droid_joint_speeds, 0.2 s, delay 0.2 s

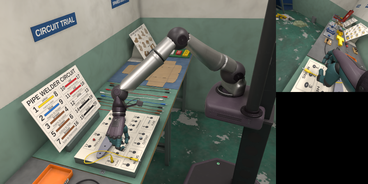R joints -39 55 10 71 40 47 -76, 390 512 903, -21 -2 -98, -15 99 1, 10, tips 17 29 107, 18 65 108, 6 44 74, -10 40 66, -21 39 60. Torso joints 683. Base. Camera -59 1083 1591, 46 -73 -50, -86 -50 -7

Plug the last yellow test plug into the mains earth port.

[0.00, 0.07, 0.02, 0.05, 0.00, -0.11, -0.04, 0.90, 0.000, 0.000, 0.000, 0.000, 0.000, 0.000, 0.000, 0.000, 0.000, 0.000, 0.000, 0.000, 0.000, 0.000, 0.000, 0.000, 0.000, 0.000, 0.00]
